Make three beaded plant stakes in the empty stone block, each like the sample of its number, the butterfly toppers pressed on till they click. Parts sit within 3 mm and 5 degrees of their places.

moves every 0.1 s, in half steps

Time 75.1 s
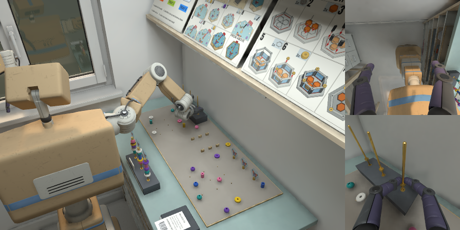C533 R525725605537542583591501459001t500492646i500509646e471646557 L317669536500600500590500543126t500575646i500426647e313602471

Rt500501500i500499500
R499494496t500499500i500501500
Rt500497500i500503500
Rt500495500i500505500
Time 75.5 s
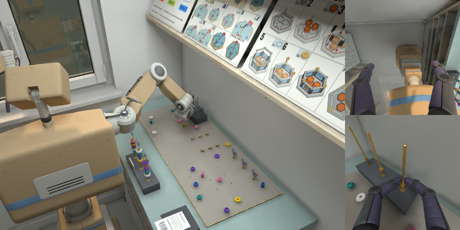C533 R525725605537542583591501459005t500490646i500511647e471646557 L317669536500600500590500543126t500575646i500426647e313602471

Rt500483500i500516500
Rt500480500i500518500
Rt500485500i500514500
hold
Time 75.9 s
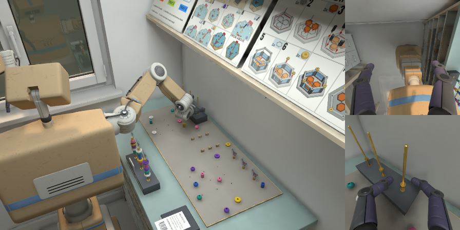C533 R525725605537542583591501459041t500470646i500528647e471646557 L317669536500600500590500543126t500575646i500426647e313602471

hold
R499494494
R491488480
R485480467
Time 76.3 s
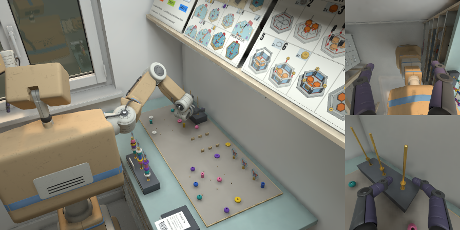C533 R524724602537542583591501459043t500470646i500530647e470646557 L317669536500600500590500543126t500575646i500426647e313602471

R487480469
R493484481500500500500
R501496496
R503502507
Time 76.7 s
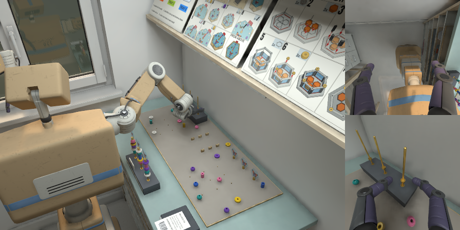C533 R523722600537542583591501459043t500470646i500530647e469645557 L316669536500600500590500543126t500575646i500426647e313602471

R503502505
hold
hold
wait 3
Rt500493502i500507502
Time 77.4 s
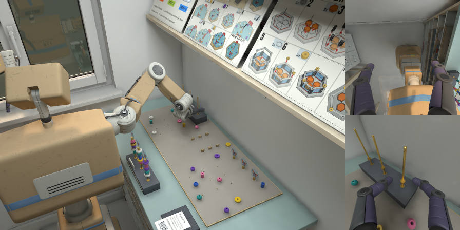C533 R523723601537542583591501459044t500469646i500530647e470646557 L317669536500600500590500543126t500575646i500426647e313602471

Rt500480503i500521503
Rt500467502i500535502
Rt500465498i500536498
Ri500525496
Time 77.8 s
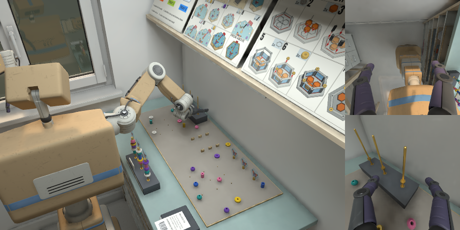C533 R523723601537542583591501459117t500433648i500566649e470646557 L317669536500600500590500543126t500575646i500426647e313602471

Rt500487497
hold
Rt500498499
R497496495t500506500i500494500
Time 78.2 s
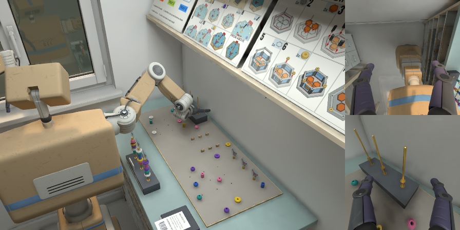C533 R523723601537542583591501459126t500425646i500574647e470646557 L317669536500600500590500543126t500575646i500426647e313602471

R486498498498498500500t500513500i500488500
R472502499496494501500t500512500i500488500
R460504497493492503500t500510499i500489499e487496504
R452504494493490503500t500507500i500489500e485494504
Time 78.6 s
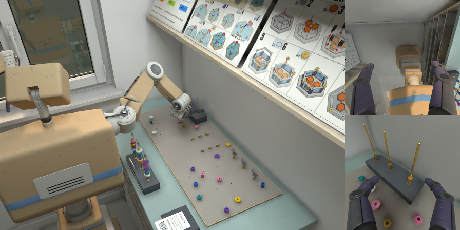C533 R518724601534545583592500462104t500439646i500560647e467645558 L317669536500600500590500543126t500575646i500426647e313602471

R442504492491488505500t500505500i500489500e481494505
R435504487491486505500t500505500i500488500
R432504484491486503500t500506499i500488496
R432504484489486502500t500508500i500488492e486480498
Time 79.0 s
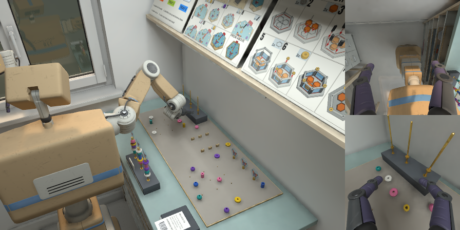C533 R502726599524552582596500472079t500447646i500543645e463644559 L317669536500600500590500543126t500575646i500426647e313602471

R431504486489486502500t500508500i500487485e491470492
R429504490489486504500t500508498i500496493e476476498
R428504494489486504500t500508494i500497493
R431504500489486502500t500508491i500498496
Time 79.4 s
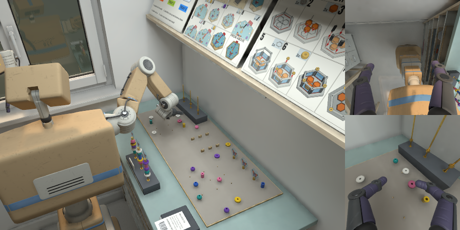C533 R488728598516558580598500480061t500457644i500535634e458639559 L317669536500600500590500543126t500575646i500426647e313602471

R432504509489486502500t500508491e425500512
R433504515489486502500t500504494e409504511
R433504523489486502500t500503496e406502504
R438504530488486500500t500502497e416498496
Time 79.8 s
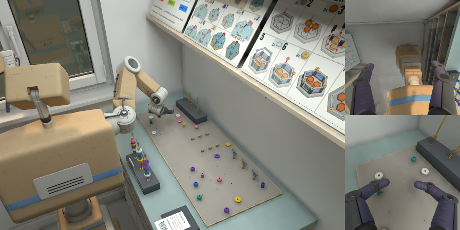C533 R472730603506566575600501492050t500465634i500532631e440638561 L316669536500600500590500543126t500575646i500426647e313603471

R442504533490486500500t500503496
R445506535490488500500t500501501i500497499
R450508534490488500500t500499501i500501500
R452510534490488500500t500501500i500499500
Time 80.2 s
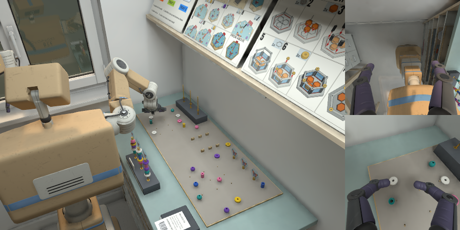C533 R460733611498571570600501502049t500466633i500531630e426639559 L316669536500600500590500543126t500575646i500426647e313603471

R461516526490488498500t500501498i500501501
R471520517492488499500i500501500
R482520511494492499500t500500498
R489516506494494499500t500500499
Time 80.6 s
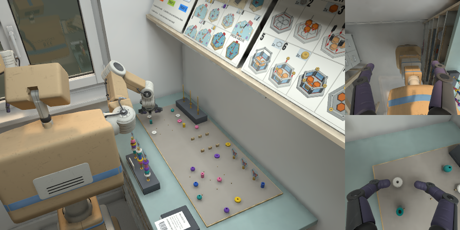C533 R454737615494575566600500509048t500467631i500532631e422643559 L317669536500600500590500543126t500575646i500426647e313602471

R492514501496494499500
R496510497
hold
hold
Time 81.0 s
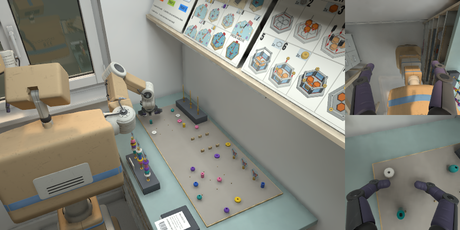C533 R453740616493577564599500511048t500467631i500532630e423645560 L317669536500600500590500543126t500575646i500426647e313602471

hold
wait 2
R493488503502494500500
R486480508506488501500
R478480512508484501500e516494503
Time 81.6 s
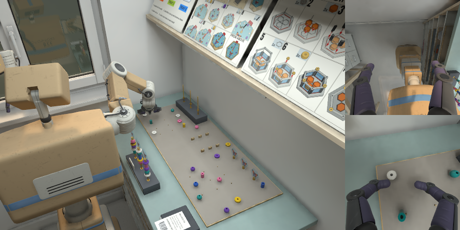C533 R451738617489575565599500517048t500467631i500532630e423644560 L317669536500600500590500543126t500575646i500426647e313602471

R471486517512478502500
R466492521513476504500
R468496519513476504500
R475502514510480504500
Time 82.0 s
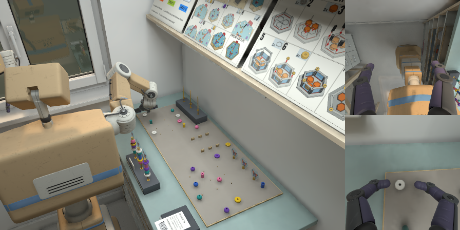C533 R444737622475568569594500534048t500467631i500532630e428646562 L317669536500600500590500543126t500575646i500426647e313602471

R482508509508484503500
R491510503506490503500
R496508499e503526507
R499504496502498500500
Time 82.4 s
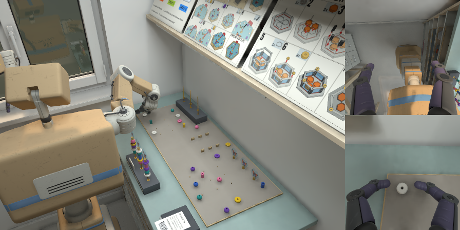C533 R443739623470566569592500539048t500467631i500532630e431651563 L317669536500600500590500543126t500575646i500426647e313602471

hold
R501498496
hold
R500496498
hold
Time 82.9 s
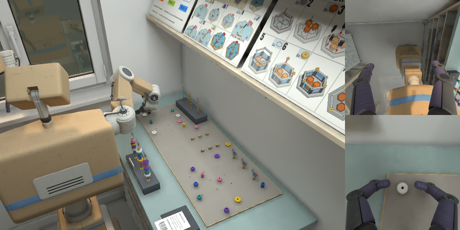C533 R443740623470566569592500540048t500467631i500532630e431652564 L317669536500600500590500543126t500575646i500426647e313602471

hold
hold
R500510498t500511499i500488500
R502526498e497532504
R502530498t500507500i500489500e489544504
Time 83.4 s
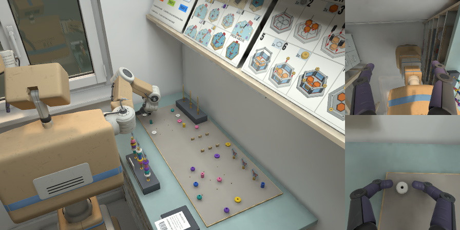C533 R443743623470566569592500540033t500475630i500524631e431655564 L317669536500600500590500543126t500575646i500426647e313603471

R499526496t500503500
R499514496i500497500
Rt500502500
Rt500503500
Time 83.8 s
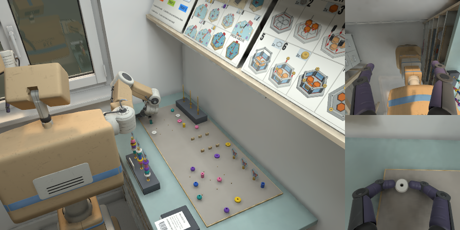C533 R443746623470565569592500540026t500477630i500520631e429659564 L316669536500600500590500543126t500575646i500426647e313602471

Rt500502499i500494498
Rt500510495i500482491
Rt500516491i500473483
Ri500477486
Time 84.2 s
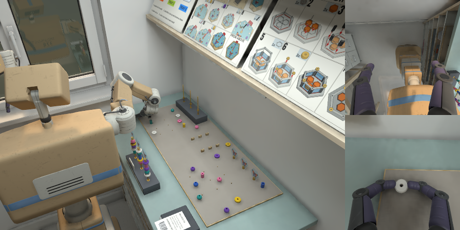C533 R443747624470566569592500540021t500479629i500516629e429659564 L316669536500600500590500543126t500575646i500426647e313603471

Rt500513494i500481490
R501496496t500509496i500487494
R503480496500502500500t500505498i500492497
R507462497500506500500t500504499i500494498
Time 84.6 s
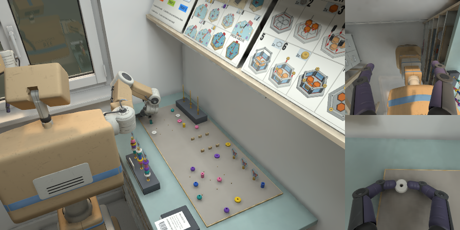C533 R443745623470566569592501539021t500479629i500517630e429658564 L317669536500600500590500543126t500575646i500426647e313603471

R518450503500514500500t500502500i500496499
R530450505500524500500t500501500i500498499
R539454507500530498500
R543456509500536498500
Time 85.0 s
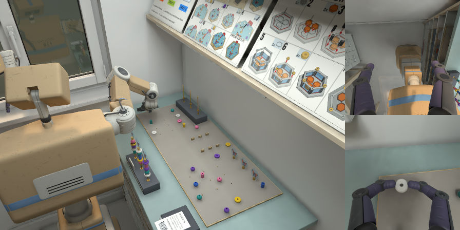C533 R449736625481566573597500524023t500478630i500518631e426650562 L317669536500600500590500543126t500575646i500426647e313602471

R547458510500538500500i500498499e474462483
R547458510500538500500e478466484
R547456510500538498500i500497499e474472483
R547458510500538498500t500502499e472478483
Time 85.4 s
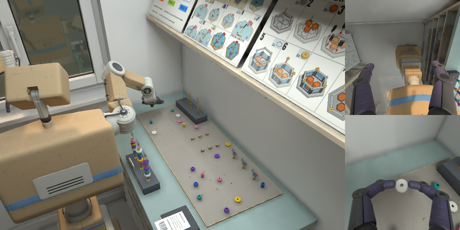C533 R460728628502566575600501497023t500478630i500518631e421642559 L317669536500600500590500543126t500575646i500426647e313602471

R545458512500538498500t500503499i500495498e476484486
R545458512500538498500t500504498i500494497e480484486
R547456510500538498500
R545458510500538500500i500494497
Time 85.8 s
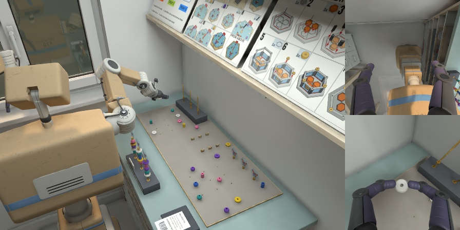C533 R471719631523566571595500469022t500479630i500518630e417638556 L317669536500600500590500543126t500575646i500426647e313602471

R547458510500538500500t500504499
R545458510500538498500t500503499i500495498
R543460509500538498500t500502500i500496499
R543460511500536498500
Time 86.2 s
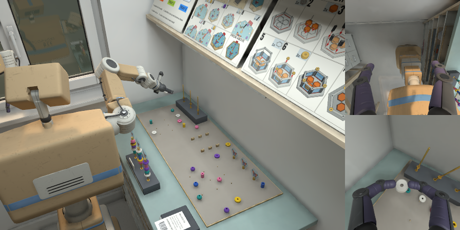C533 R482711633543566562582500443023t500479630i500518631e417637555 L317669536500600500590500543126t500575646i500426647e313602471

R545464512500534500500
R543468511500532500500
R541472511500530498500
R538476513500528498500i500497499
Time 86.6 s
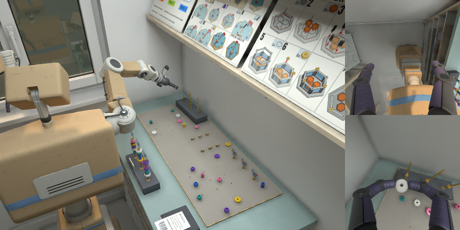C533 R492704636557566549566500425023t500478630i500518631e421638557 L317669536500600500590500543126t500575646i500426647e313602471

R536482514502524500500t500502499
R532490514502520500500
R523494510500514498500t500501499i500498499
R513496506500508498500
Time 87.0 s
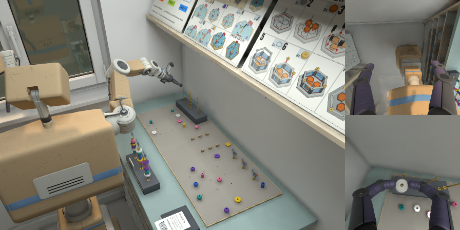C533 R499703640564566540553500415023t500478630i500518631e428642560 L317669536500600500590500543126t500575646i500426647e313602470

hold
Rt500502499i500496498
R499494496t500503499
hold
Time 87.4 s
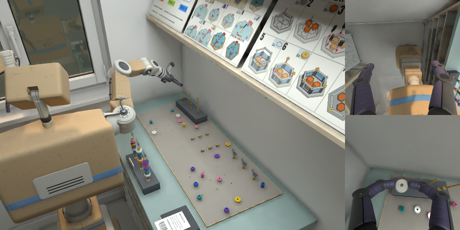C533 R500703640565566539552500414023t500478630i500518631e429643561 L316669536500600500590500543126t500575646i500426647e313602470

hold
hold
R516498503
R531500509
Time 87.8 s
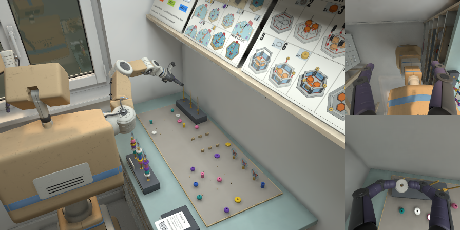C533 R503703641565566539552500414023t500479630i500518631e431643561 L316669536500600500590500543126t500575646i500426647e313602470

R535506508
R528508505
R514512502
R502518498
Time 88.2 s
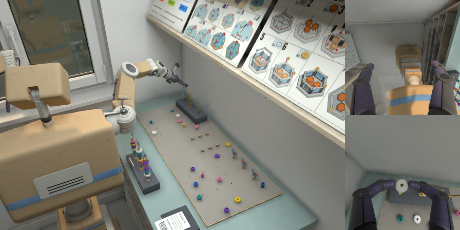C533 R508705643565566539552500414023t500479630i500518631e437647563 L317669536500600500590500543126t500575646i500426647e313602470

R499532496
R498548498
R500560500
R500562500
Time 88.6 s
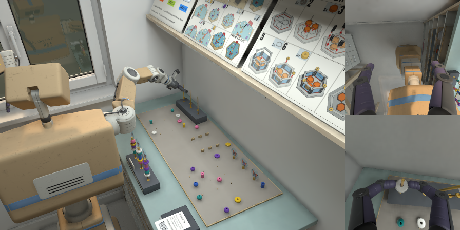C533 R508718643565566539552500414023t500479630i500518631e437654565 L317669536500600500590500543126t500575646i500426647e313602470

R500556498
R499548496
R499534496
R498520498
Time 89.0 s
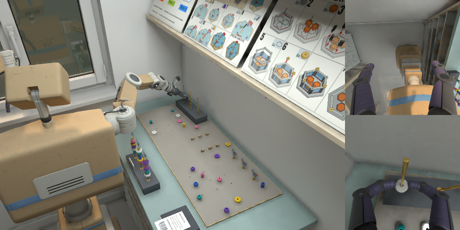C533 R508728644565566539552500414023t500479630i500518631e439662565 L317669536500600500590500543126t500575646i500426647e313602470

R498506498
hold
hold
Rt500501500i500498499
Rt500500501i500499500
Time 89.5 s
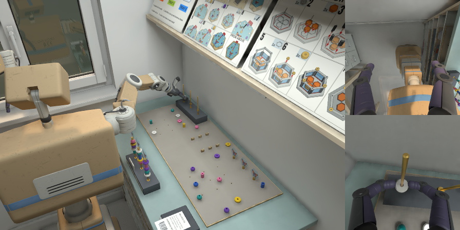C533 R508728644565566539552500415023t500479630i500518631e439663566 L317669536500600500590500543126t500575646i500426647e313602471

R499498496t500498500i500502500
Rt500496500i500504500
Rt500490500i500512500
hold
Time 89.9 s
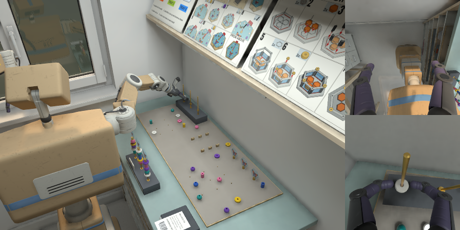C533 R508729644565566539552500415037t500471630i500526631e439663566 L317669536500600500590500543126t500575646i500426647e313602471

Rt500495500i500507500
hold
R491490490t500501500
R479482482
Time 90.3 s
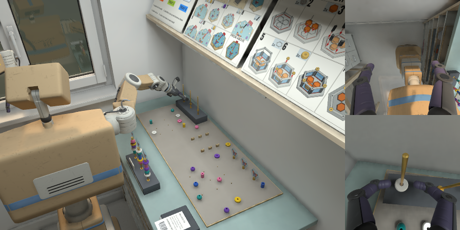C533 R507728643565566539552500415044t500469630i500530631e438662565 L317669536500600500590500543126t500575646i500426647e313602470

R462476475500498500500
R451474467500490500500e443460488
R449484465500482500500e444460484
R458500471500476500500
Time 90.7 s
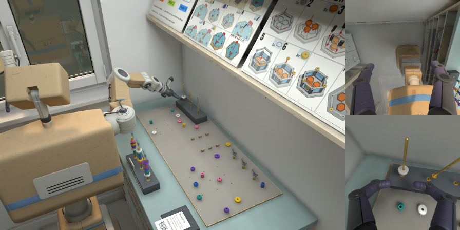C533 R498725638561565544558500419044t500469630i500530631e426654563 L316669536500600500590500543126t500575646i500426647e313602470

R468514476498470500500
R473522479498466500500
R475526482500466502500
R476528484500470502500
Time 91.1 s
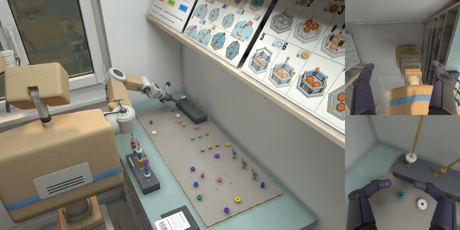C533 R490730634547566558578500437044t500469630i500530631e421653562 L317669536500600500590500543126t500575646i500426647e313602471

R480530486500474500500
R486534489502478500500
R491532490500484500500
R499522496500490500500e515516507
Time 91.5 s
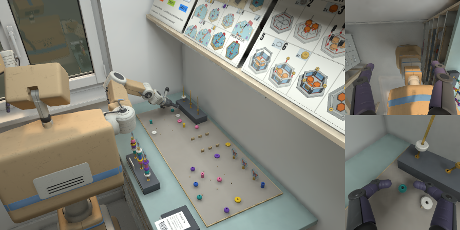C533 R488738632539566565586500449044t500469630i500530631e421658562 L317669536500600500590500543126t500575646i500426647e313602471

R501512496
hold
L499498496
hold
R498496498
hold
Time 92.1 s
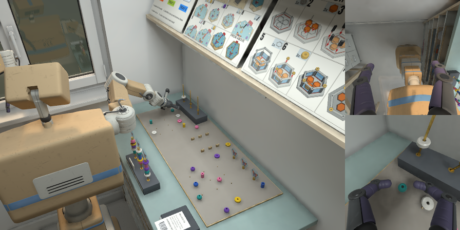C533 R488739632538566565587500450044t500469630i500530631e422658563 L317669536500600500590500543126t500575646i500426647e313602471

hold
R498508498t500514500i500488500
R499518496
R501522496t500508500i500491500
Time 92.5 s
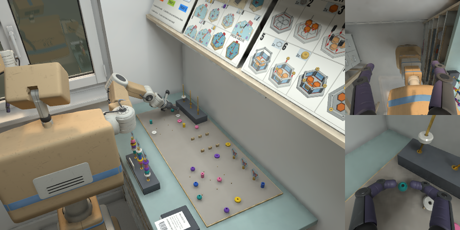C533 R488742632538566565587500450023t500481631i500521631e422660563 L317669536500600500590500543126t500575646i500426647e313602471

R499522496t500502497i500493496e498528502
R499516496t500497500i500497500e494530499 Le503506505
R498506498t500497500i500500501e496526499
R498500498t500504497i500489495
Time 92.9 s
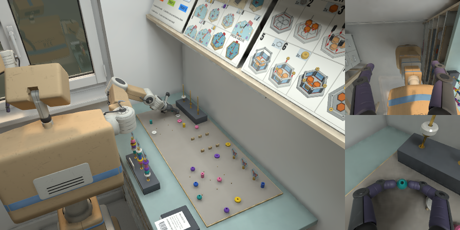C533 R488746632538566565587500450022t500479630i500518631e422665563 L317669536500600500590500543126t500575646i500426647e314603470

Rt500515491i500475484
Rt500517490i500473482
Rt500512495i500481490
Rt500508497i500487494
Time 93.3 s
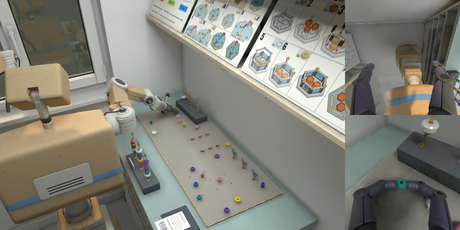C533 R488746632538566565587500450016t500481628i500514629e421666563 L317669536500600500590500543126t500575646i500426647e314603470

Rt500504499i500493498
R500492498t500501500i500497500
R500478498t500501500i500498500
R500460498500502500500t500501500i500499499
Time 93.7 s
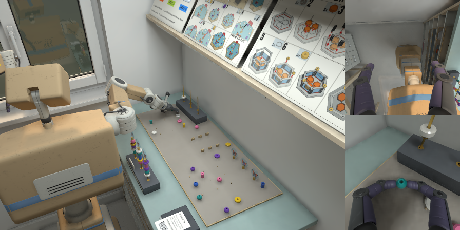C533 R488744632538566565586500450018t500480630i500515631e421665563 L317669536500600500590500543126t500575646i500426647e314603470

R502440500500510500500
R504428503500516500500t500501499
R505418505500522500500t500503499i500496499
R509408506500528500500e492444488
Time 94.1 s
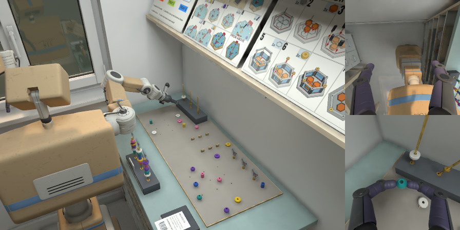C533 R489728633546566559579500438018t500480630i500515631e418655561 L317669536500600500590500543126t500575646i500426647e314603470

R511404508500532500500e500444490
R512404510500534500500e504454490
R518412513500532498500e515468496
R524420514500530498500
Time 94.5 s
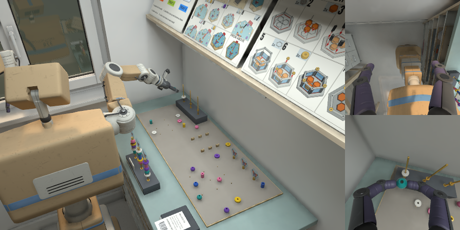C533 R493709636559566547562500421018t500480630i500515631e419644559 L316669536500600500590500543126t500575646i500426647e313602470

R528442517500524500500t500502500
R532460518500518500500t500501500i500497499
R526480513500510500500
R517490507500504500500i500498499
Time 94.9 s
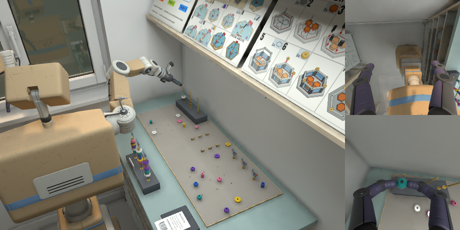C533 R499702640564566539552500415019t500480630i500515631e427643561 L317669536500600500590500543126t500575646i500426647e313602470

R508496501500502498500
hold
hold
hold
hold
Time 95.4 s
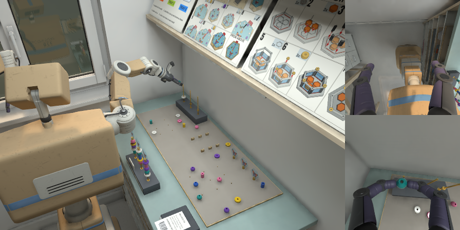C533 R500702640565566539551500414019t500480630i500516631e428644561 L316669536500600500590500543126t500575646i500426647e313602470

R518498503
R533500510
R529506507
R516512503
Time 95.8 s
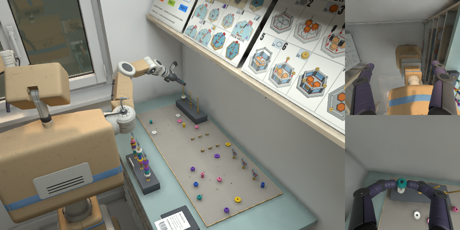C533 R505703642565566538551500414019t500480630i500516631e434646563 L317669536500600500590500543126t500575646i500426647e313602470

R504522499
R500532498
R500548498
R500560498
